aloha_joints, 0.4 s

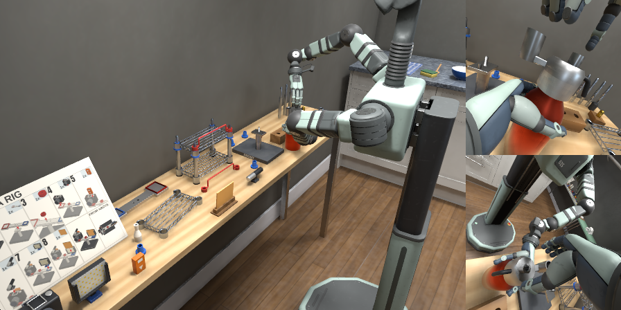R joints 128 25 -5 72 -52 -76 -92, 486 -281 245, 0 -1 -100, -50 87 -1, 71, tips 13 -3 104, 18 81 106, 3 81 105, -11 81 102. L joints 75 -19 48 65 -20 46 5, 493 -296 119, 18 -95 -27, -98 -18 -1, 70, tips 13 3 105, 18 -81 106, 3 -78 106, -11 -81 104. Torso joints 837. Base. Camera -122 1348 914, 44 -76 -49, -86 -51 1
[1.308, -0.330, 0.829, 1.130, -0.356, 0.810, 0.094, 0.86, 0.013, 0.003, 0.105, 0.018, -0.081, 0.106, 0.003, -0.078, 0.106, -0.011, -0.081, 0.104, 2.237, 0.443, -0.084, 1.264, -0.901, -1.324, -1.608, 0.88, 0.013, -0.003, 0.104, 0.018, 0.081, 0.106, 0.003, 0.081, 0.105, -0.011, 0.081, 0.102, 0.837, 0.000, 0.000, 0.000]

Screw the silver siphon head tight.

[1.308, -0.331, 0.825, 1.132, -0.363, 0.815, 0.093, 0.68, 0.011, -0.032, 0.104, 0.017, -0.067, 0.108, 0.004, -0.063, 0.104, -0.010, -0.071, 0.104, 2.069, 0.316, 0.036, 1.020, -1.090, -1.799, -2.008, 0.88, 0.012, -0.002, 0.104, 0.017, 0.082, 0.105, 0.003, 0.081, 0.105, -0.011, 0.081, 0.102, 0.837, 0.000, 0.000, 0.000]
